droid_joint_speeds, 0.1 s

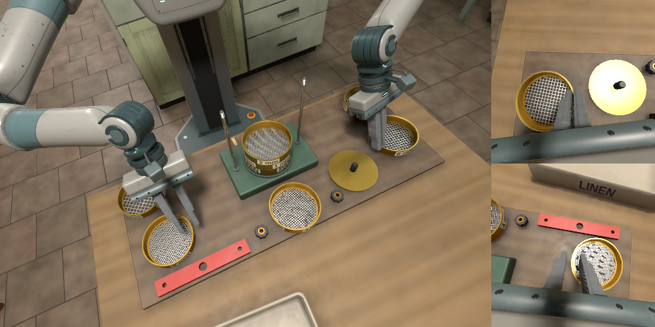R joints 68 39 -76 107 -128 81 59, 686 -181 72, 43 6 -90, 12 -99 0, 26. L joints 83 55 -102 110 -125 70 81, 648 349 43, 39 12 -91, 28 -96 0, 4. Torso joints 678. Base. Camera 944 -65 644, -53 9 -84, 33 94 -10

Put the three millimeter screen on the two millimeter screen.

[-0.08, -0.01, -0.02, -0.04, -0.08, -0.07, 0.00, 0.79, 0.00, 0.00, 0.00, 0.00, 0.00, 0.00, 0.00, 1.00, 0.001, 0.000, 0.000, 0.00]
